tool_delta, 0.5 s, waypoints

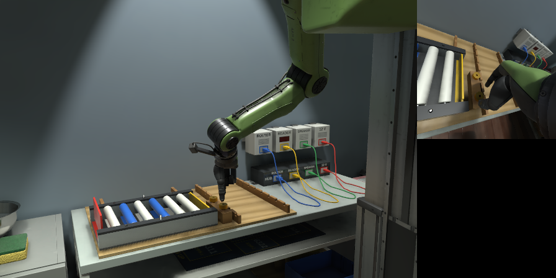R 34 345 991, 0 100 0, 13 0 99, 22, tips 15 21 124, 15 73 125, 6 43 74, -10 40 66. Base. Camera 437, 0 18 98, 100 3 0

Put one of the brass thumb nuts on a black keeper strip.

R498501530499499517501t500500500i500501500m500500500r500500501 B500500500
